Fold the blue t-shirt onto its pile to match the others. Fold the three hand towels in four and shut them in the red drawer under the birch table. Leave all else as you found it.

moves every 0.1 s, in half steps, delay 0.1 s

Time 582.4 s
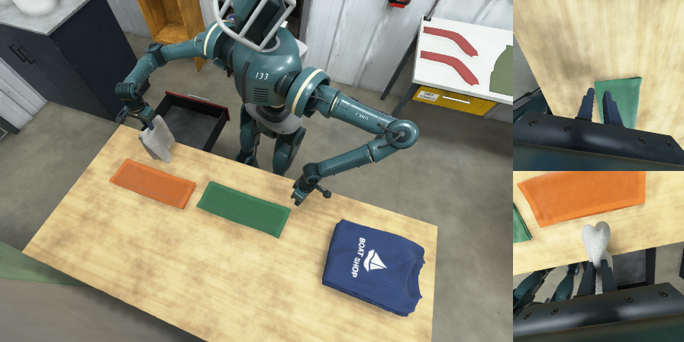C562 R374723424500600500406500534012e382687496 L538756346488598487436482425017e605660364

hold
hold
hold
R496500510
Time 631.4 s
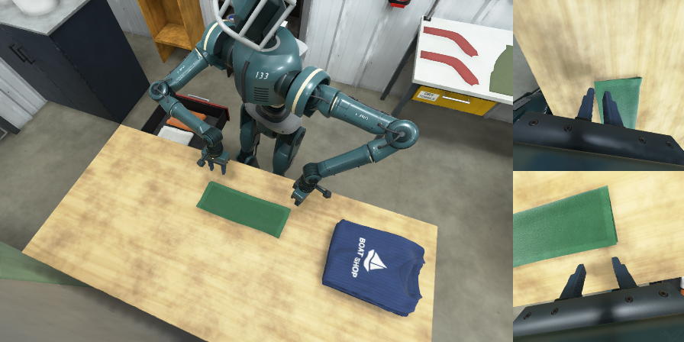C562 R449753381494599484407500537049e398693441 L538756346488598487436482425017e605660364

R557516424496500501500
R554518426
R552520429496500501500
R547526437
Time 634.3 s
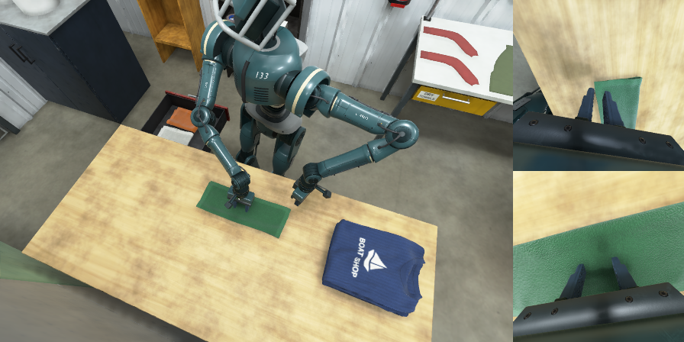C562 R473781349493598483407500536049e439704419 L538756346488598487436482425017e605660364

R500508500
hold
R500506500
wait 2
R500506500500500500494
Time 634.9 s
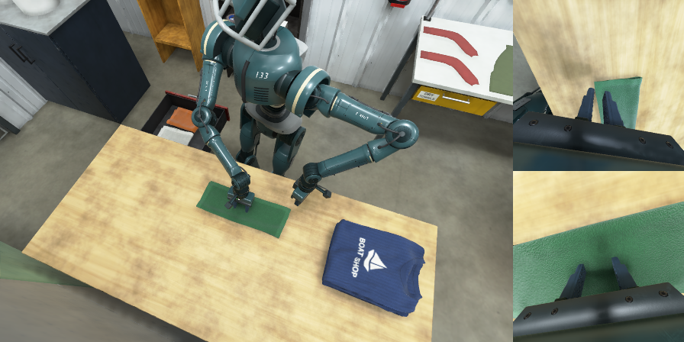C562 R473781349493598483407500536049e440704419 L538756346488598487436482425017e605660364

hold
hold
hold
R498506500500500500494
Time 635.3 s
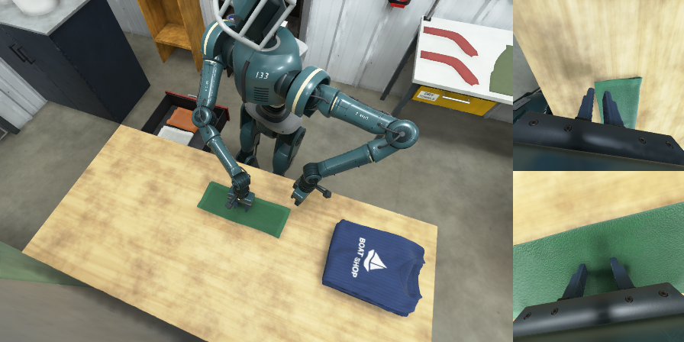C562 R473781349493598483407500536043e440704419 L538756346488598487436482425017e605660364

hold
R498506500500500500493
hold
hold
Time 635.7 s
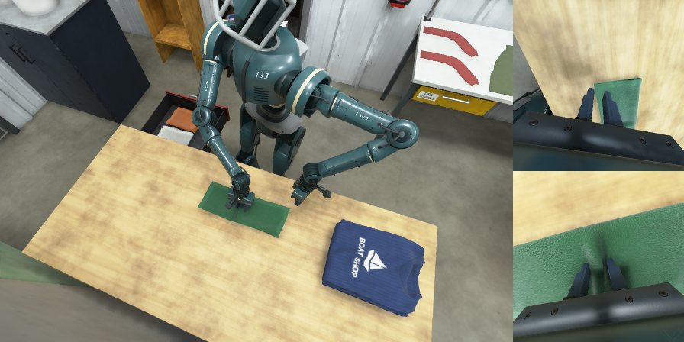C562 R473781349493598482407500536032e440704419 L538756346488598487436482425017e605660364

hold
R498506502500500500493
hold
R498508500502500500494
hold
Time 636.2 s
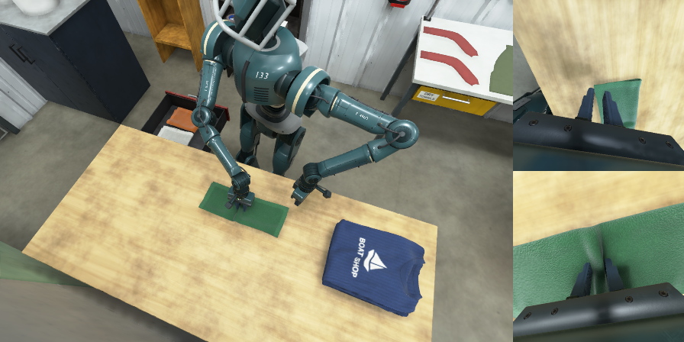C562 R473781349493598482407500536022e440704419 L538756346488598487436482425017e605660364

R500506502500500500492
hold
R498506502500500500493
R498508502502500500493
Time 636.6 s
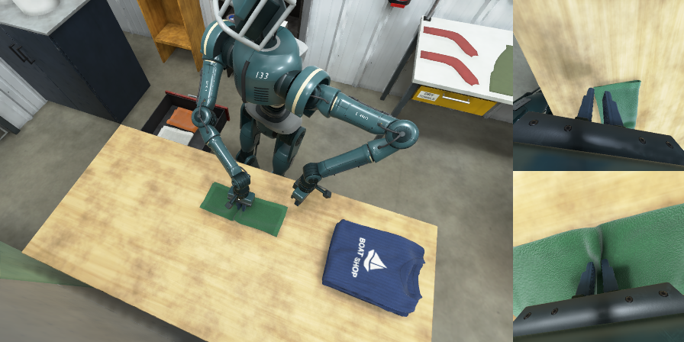C562 R473781349494598482407500536011e440704419 L538756346488598487436482425017e605660364

hold
R496506501500500500495
R496506501500500500495
R496508501
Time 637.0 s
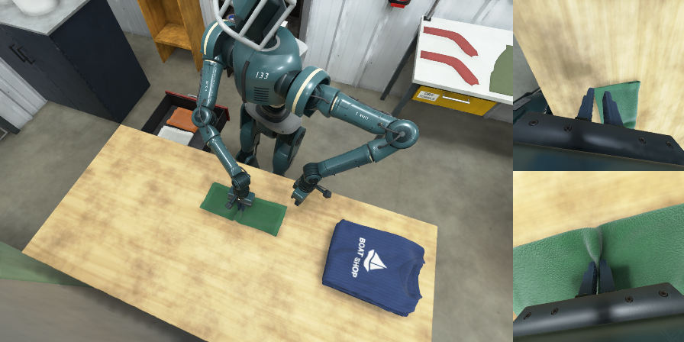C562 R474781349494598482407501536008e440704419 L538756346488598487436482425017e605660364

hold
hold
hold
R496506501
hold
R496508501
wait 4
R498492502
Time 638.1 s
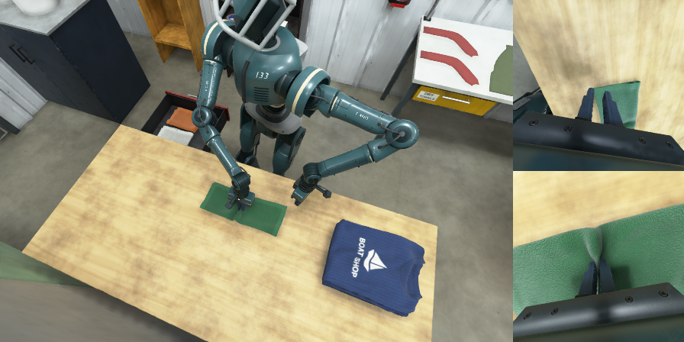C562 R474781349494598482407501536008e440704419 L538756346488598487436482425017e605660364

R496480501
R496474501502502500500
R498470502
R500468500
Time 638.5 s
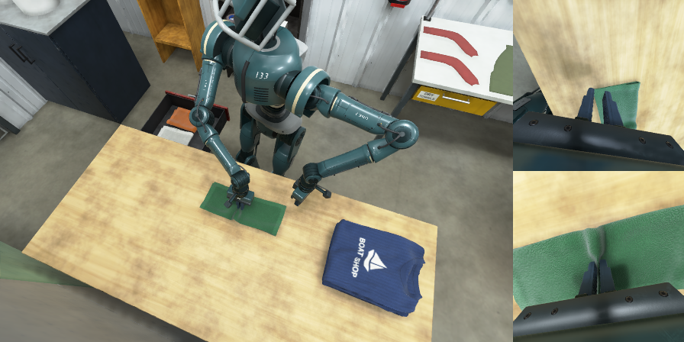C562 R473777349493598483407500537008e438703419 L537756346488598487436482425017e605660364

R500468500
R500470500
R500472500
R500482500
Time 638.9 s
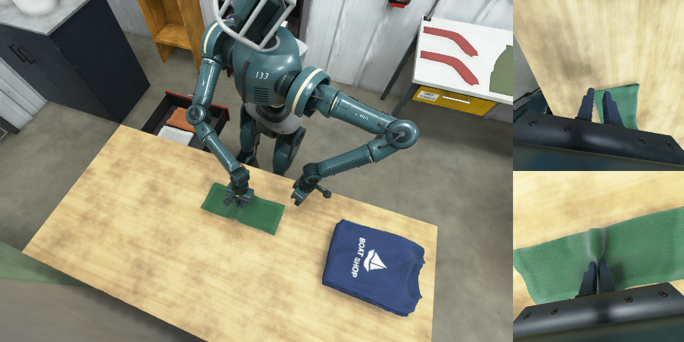C562 R473771349493598483407500537008e435700418 L538756346488598487436482425017e605660364

hold
hold
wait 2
R500488500
R500474500
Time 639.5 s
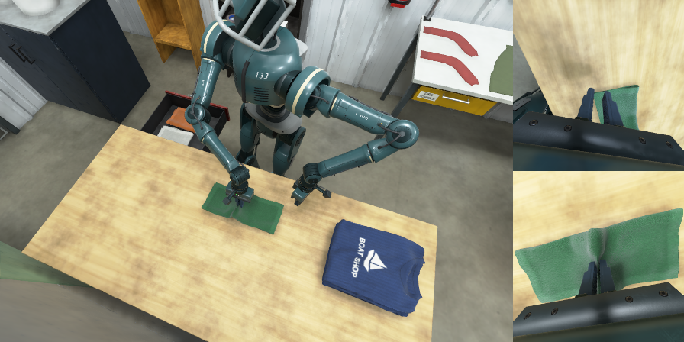C562 R473769349493598483407500537008e434699418 L538756346488598487436482425017e605660364

R500456500
R502444500
R500432502
R500424502
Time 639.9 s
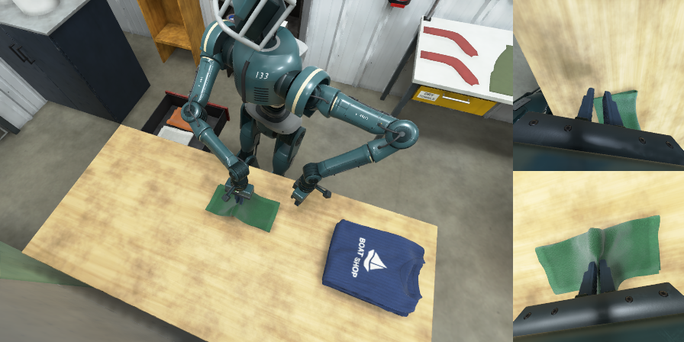C562 R473759349493598483407500537008e432695417 L538756346488598487436482425017e605660364

R500420502
R500418500
R497416504
R493414507
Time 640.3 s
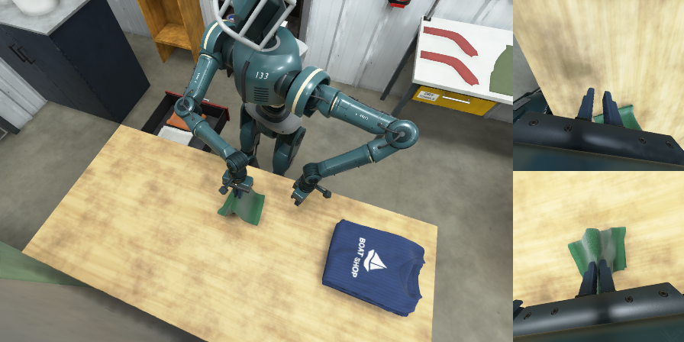C562 R473742349493598483407500536008e428688416 L538756346488598487436482425017e605660364

R488422512
R483434516
R472448526
R456460535
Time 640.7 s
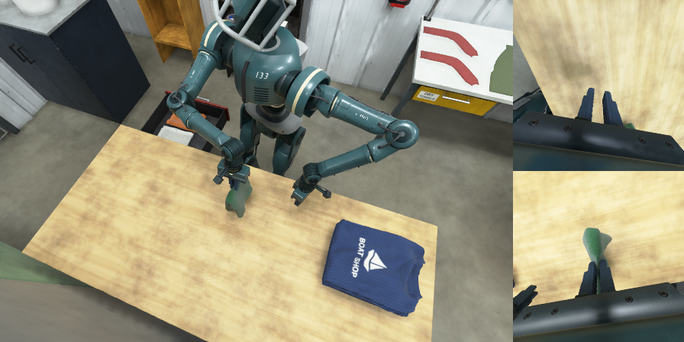C562 R470726352493598483407500536008e424680416 L538756346488598487436482425017e605660364

R440472547502500500500
R431480552
R433490554
R435496552
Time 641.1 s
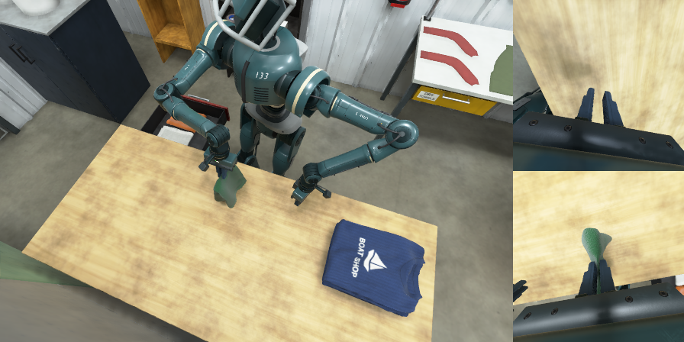C562 R457720362493598483407500536008e411677423 L537756346488598487436482425017e605660364

R437500551
R437500551e451512555
R437500551
R437500549
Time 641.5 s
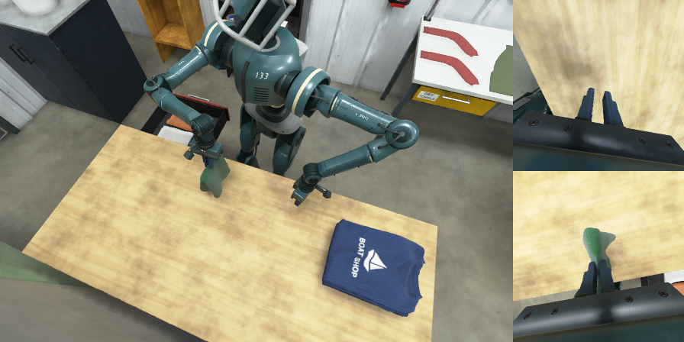C562 R444720373493598483407499536008e399679435 L538756346488598487436482425017e605660364

R436502548
R435502550
R435500550
R437498551
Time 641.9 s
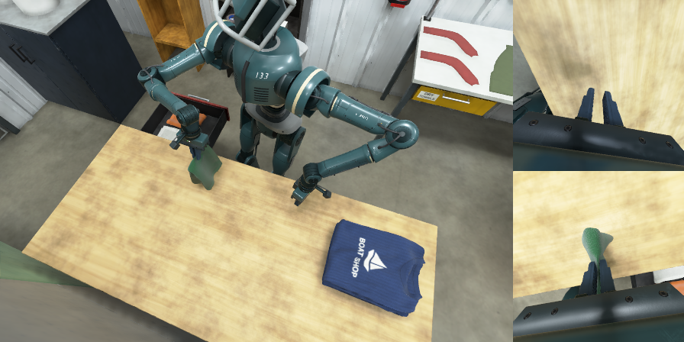C562 R430720384493598483407500536008e389680449 L538756346488598487436482425017e605660364

R437500553
R437500553
R439500551
R439500553
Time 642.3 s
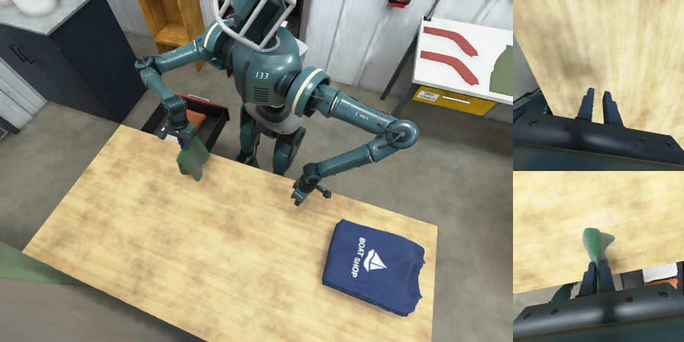C562 R417720395493598483407499536008e383679465 L538756346488598487436482425017e605660364

R439500553
R439500553
R440500555
R442500556
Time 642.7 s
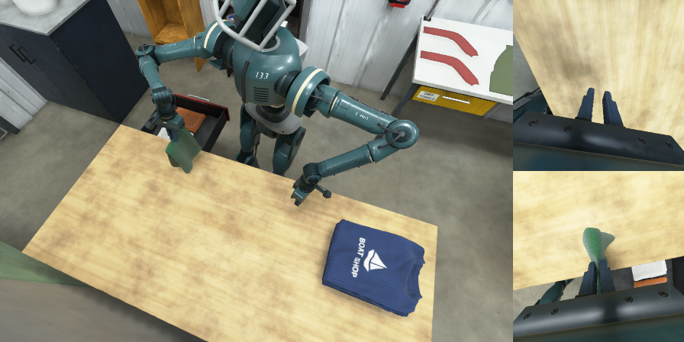C562 R404720406493598483407500536008e380678482 L538756346488598487436482425017e605660364

R442498558
R442500556
R442500558
R444500558
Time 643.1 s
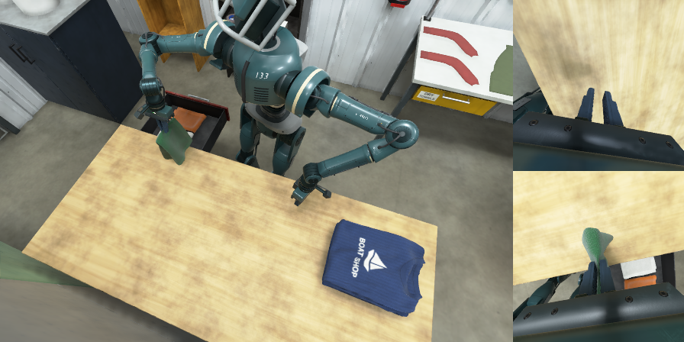C562 R391720418493598483407500536008e381676499 L538756346488598487436482425017e605660364

R444500560
R444500560
R446500560
R446500560
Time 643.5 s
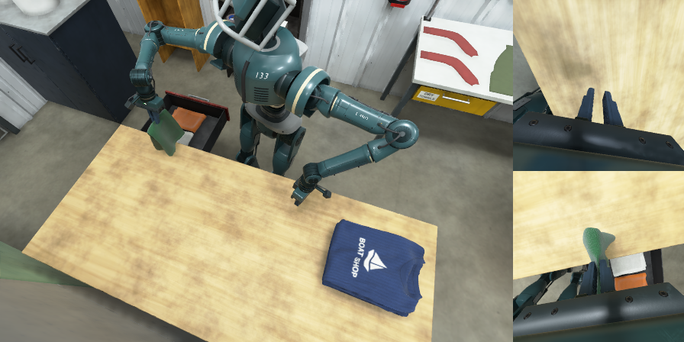C562 R380720431493598483407500536008e385673513 L538756346488598487436482425017e605660364

R445500562502500500500
R447500562
R447500562
R447500562
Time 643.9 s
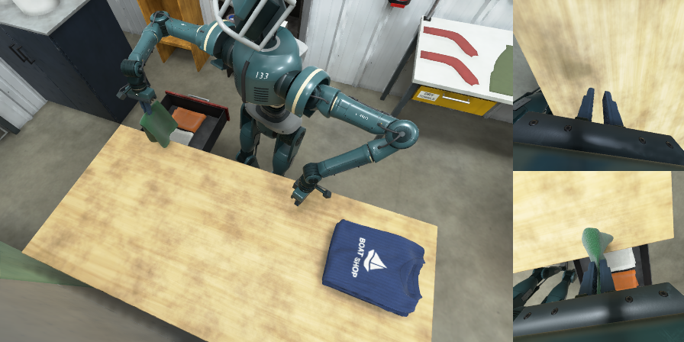C562 R368720444493598483407500536008e390669524 L537756346488598487436482425017e605660364

R447500564
R449500565
R449500567
R451500567
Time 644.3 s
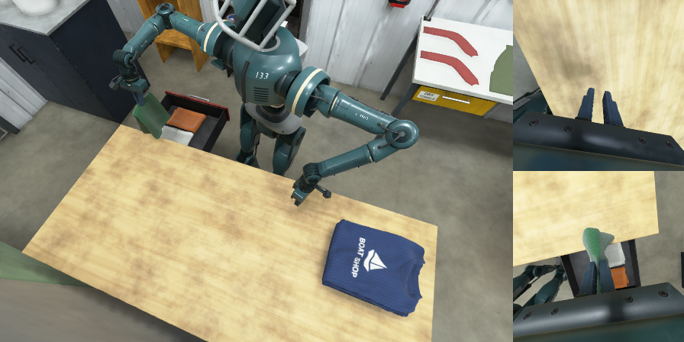C562 R358720457493598483407500536008e395666532 L537756346488598487436482425017e605660364

R448502573
R449504575
R451506575
R454510570502500502500e514498516
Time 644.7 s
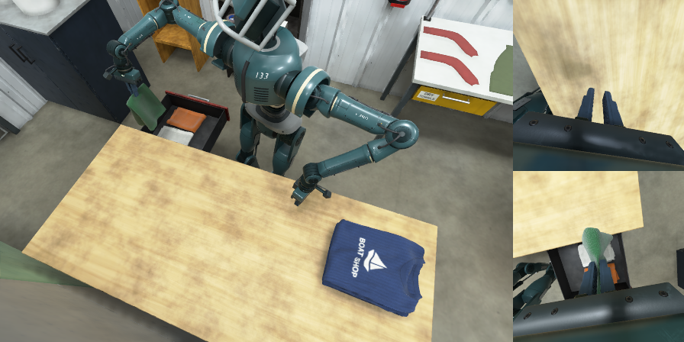C562 R347720473494598483407500536008e400663538 L538756346488598487436482425017e605660364

R462514559
R468520546
R476538535
R482550523
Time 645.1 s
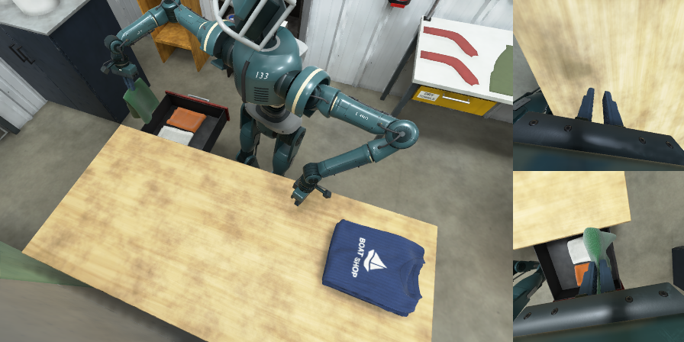C562 R339724484493598483407499536008e402662540 L538756346488598487436482425017e605660364

R488548514
R494536509
R499520504
R500506500
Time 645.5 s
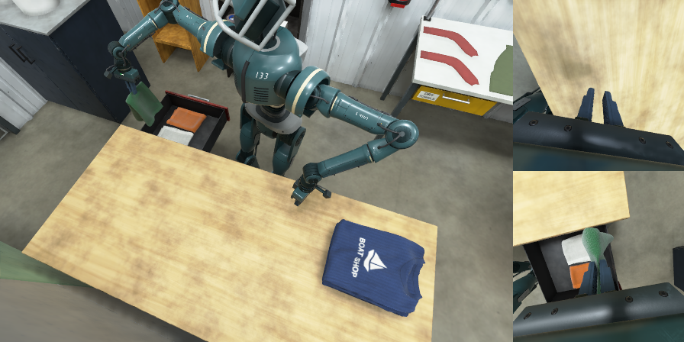C562 R337733487493598483407499536008e401663539 L537756346488598487436482425017e605660364

hold
hold
hold
hold
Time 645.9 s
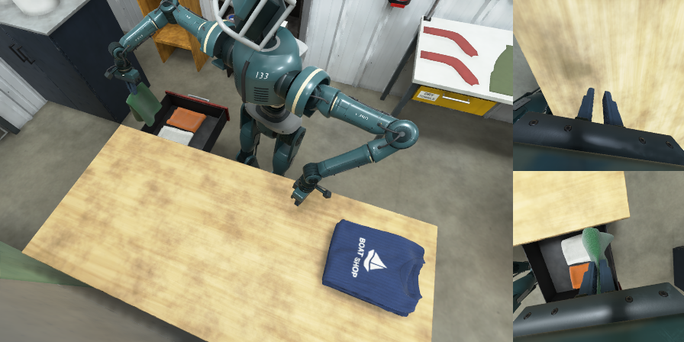C562 R337734487493598483407499536008e400663539 L538756346488598487436482425017e605660364

hold
hold
hold
hold
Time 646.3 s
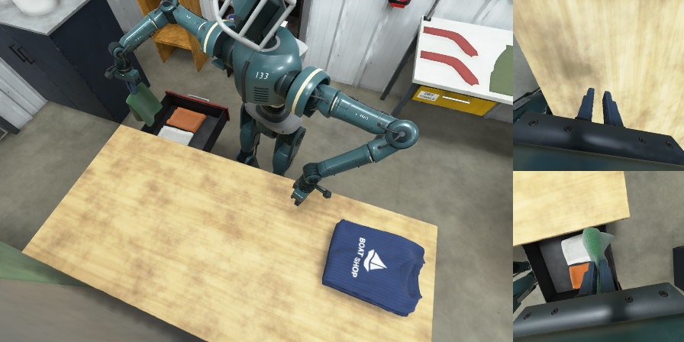C562 R337734487493598483407499536008e400663539 L538756346488598487436482425017e605660364

hold
hold
hold
hold
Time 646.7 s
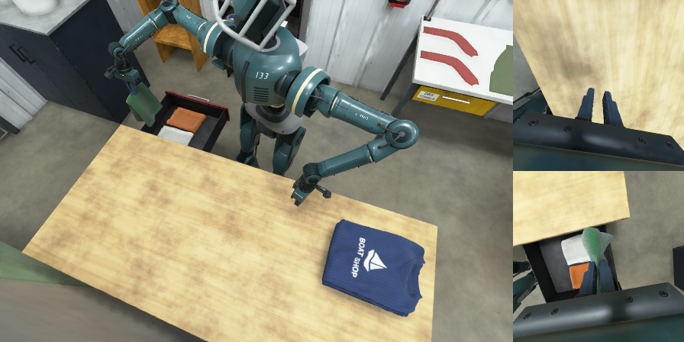C562 R337734487493598483407499536008e400663539 L538756346488598487436482425017e605660364

hold
hold
hold
hold
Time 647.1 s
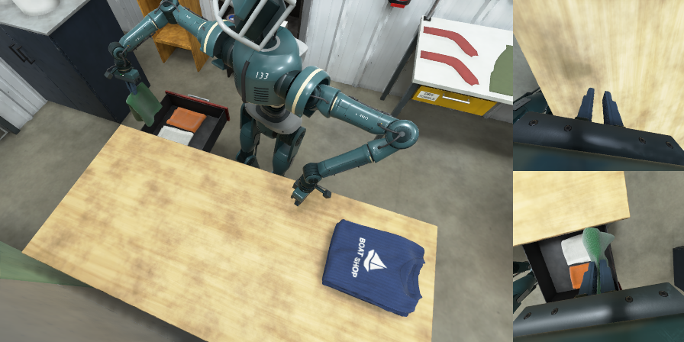C562 R337734487493598483407499536008e400663539 L538756346488598487436482425017e605660364

hold
hold
hold
hold
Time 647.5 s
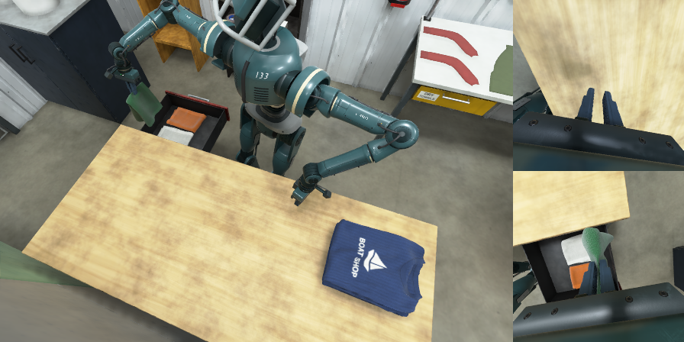C562 R337734487493598483407499536008e400663539 L538756346488598487436482425017e605660364

hold
R504504499
R511506496
R515512492500500498500
R518516489498500498500
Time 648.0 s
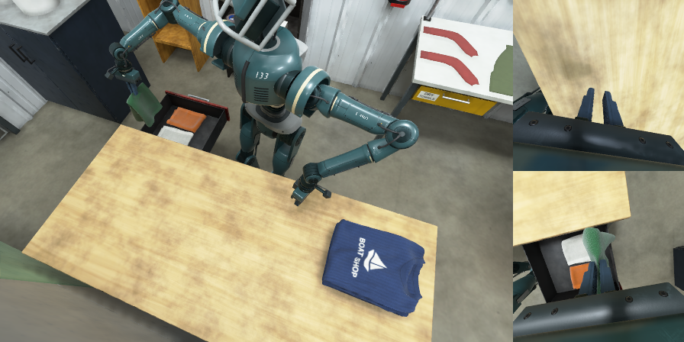C562 R338734487493598483407499536008e401663539 L537756346488598487436482425017e605660364

R520522489
R518526489
R511528492498500500500
R508530491
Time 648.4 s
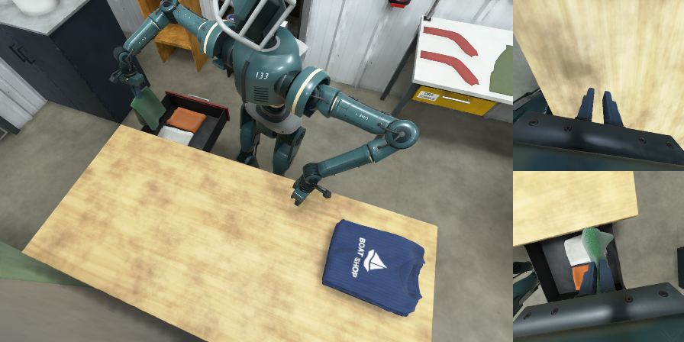C562 R341739484493598483407500536008e401663539 L538756346488598487436482425017e605660364

R505534493498500500500
R501536492498500502500
R499536494
R497534495
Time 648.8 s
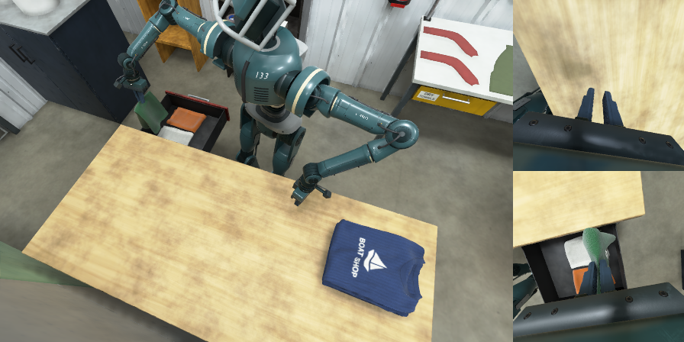C562 R342746483493598481407500536008e399664538 L538756346488598487436482425017e605660364

R490532498
R486532500
R481530503
R479526503
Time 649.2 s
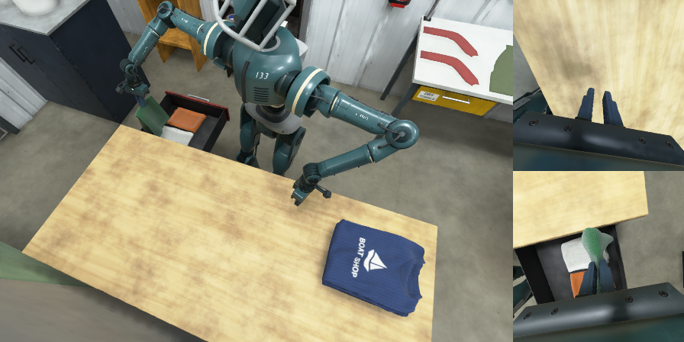C562 R341753482493598481407500536008e397666535 L538756346488598487436482425017e605660364

R477520504
R479516505
R483512505
R487506504
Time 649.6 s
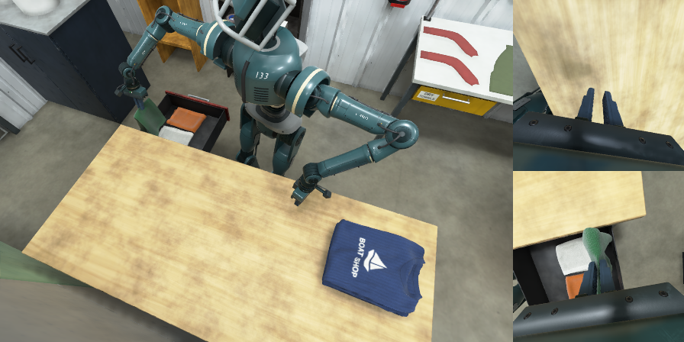C562 R336758483493598481407500536008e394669531 L537756346488598487436482425017e605660364

R491502503
hold
hold
hold
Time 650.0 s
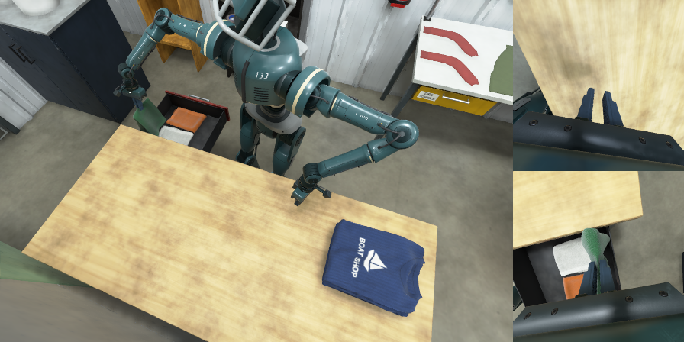C562 R334759483493598481407500536008e394670530 L538756346488598487436482425017e605660364

hold
hold
hold
hold
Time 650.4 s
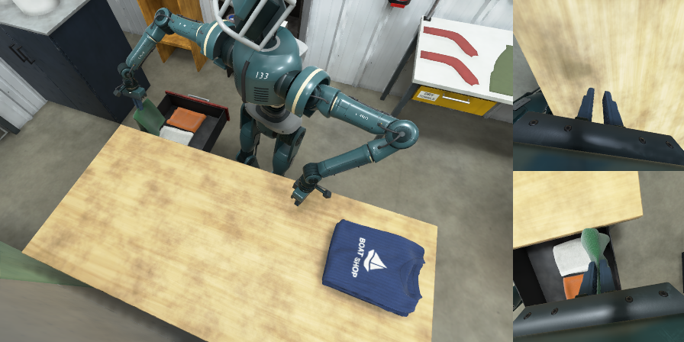C562 R334759483493598481407500536008e394670530 L538756346488598487436482425017e605660364

hold
hold
hold
hold
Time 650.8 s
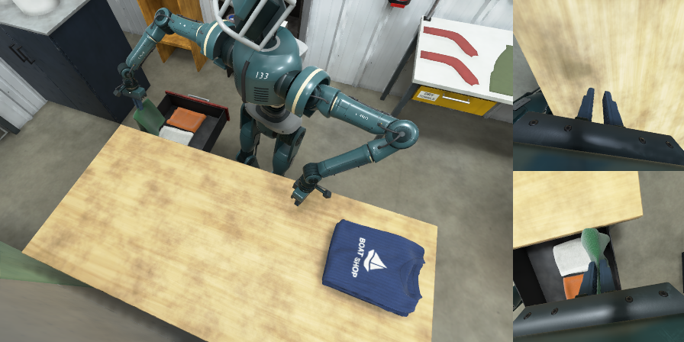C562 R334759483493598481407500536008e394670530 L538756346488598487436482425017e605660364

hold
hold
hold
hold
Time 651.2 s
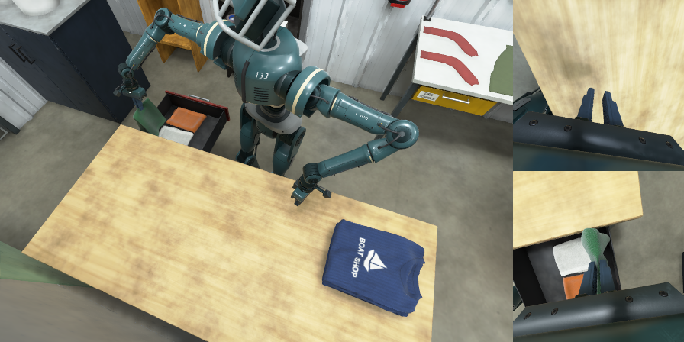C562 R334759483493598481407500536008e394670530 L538756346488598487436482425017e605660364

hold
hold
hold
R496506499
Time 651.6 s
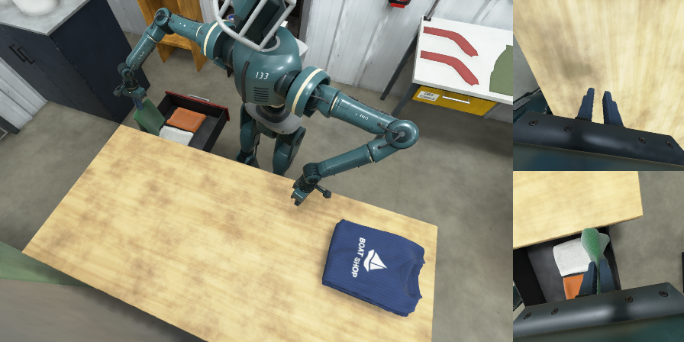C562 R334759483493598481407500536008e394670530 L538756346488598487436482425017e605660364

R492512499
R492520497500500502500
R497524495502500502500
R509528493503500505500
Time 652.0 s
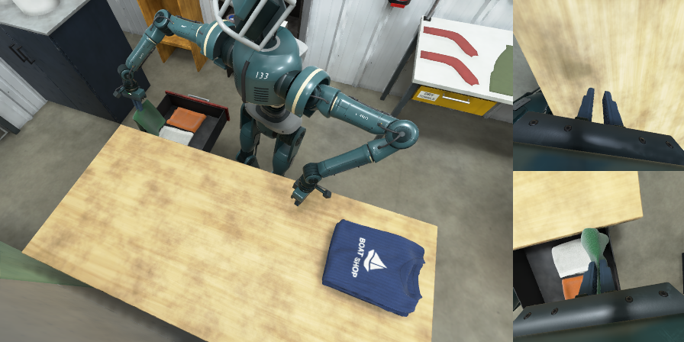C562 R333761483492598480407500536008e393671529 L537756346488598487436482425017e605660364

R520530491505502507500
R528528490505502509500
R530526489505502509500
R530524489505502507500
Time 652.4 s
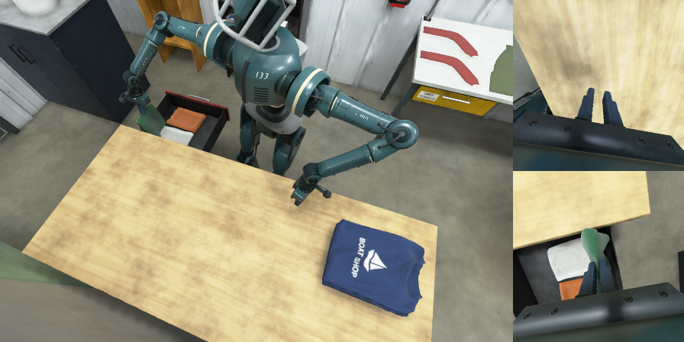C562 R336767481488598484407494537008e392672528 L538756346488598487436482425017e605660364

R532524489505502507500
R532524491505500507500
R530526493505500507500
R528528492505502507500
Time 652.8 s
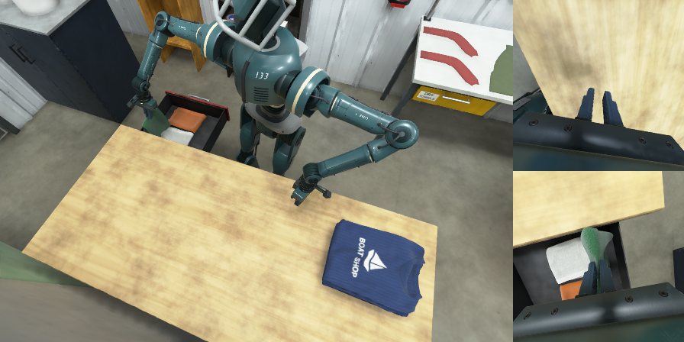C562 R343773479482598488408488537008e393673529 L538756346488598487436482425017e605660364

R530528493505502507500
R530526493505502507500
R530528493505502507500
R528530492505500507500
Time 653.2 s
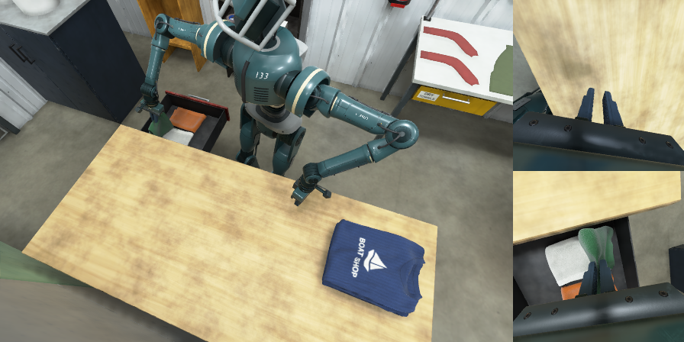C562 R348779478477597492409482538008e392675528 L538756346488598487436482425017e605660364

R528528492505500507500
R528528492505502507500
R530528493505502507500e491516480
R530528493507502509500
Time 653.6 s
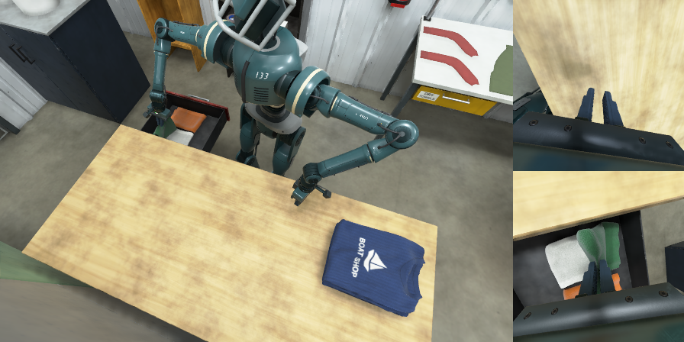C562 R354785476472596496411476538008e391678526 L538756346488598487436482425017e605660364

R528526490507500509500
R530526493505500507500
R532524493505502507500
R534520491505502505500
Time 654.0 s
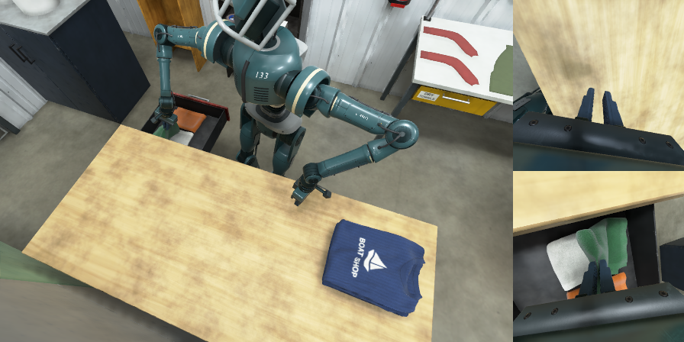C562 R360791474466594500413469537008e390682522 L538756346488598487436482425017e605660364

R536518492505500505500
R534516491503500505500
R536518492503502505500
R534520489503502505500
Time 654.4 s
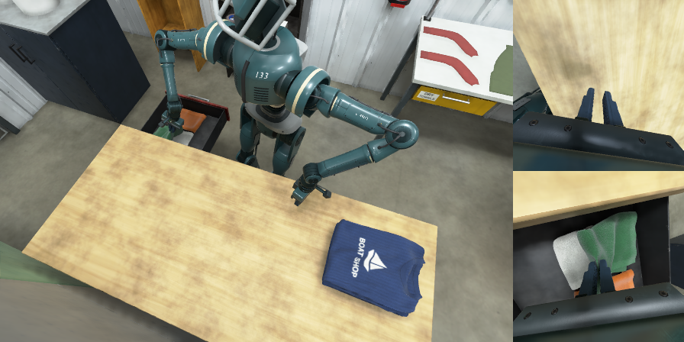C562 R367795473463593503414464537008e390686519 L538756346488598487436482425017e605660364

R532522491505500507500
R530524491
R530526493503500505500
R527528494503502505500
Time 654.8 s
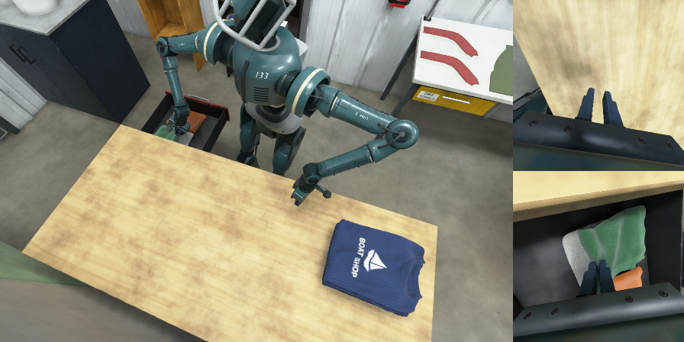C562 R374799470459591505416460536008e390692516 L538756346488598487436482425017e605660364

R527528494503502505500e500528474
R523528494
R519524493502500502500
R514520498
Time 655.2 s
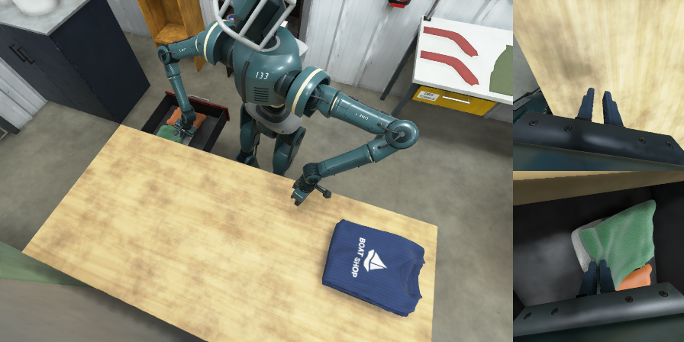C562 R380805469457590507417457536008e390698511 L538756346488598487436482425017e605660364

R511514498e499508484
hold
hold
R500500502502500500500
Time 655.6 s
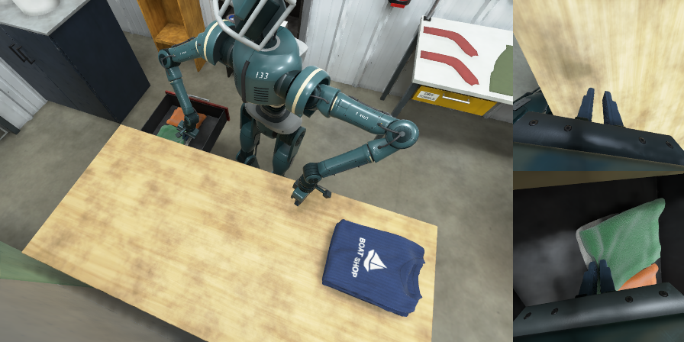C562 R382808468456590508417457536008e391700508 L538756346488598487436482425017e605660364

hold
hold
hold
R502502498500500500515
R506504499e497500491
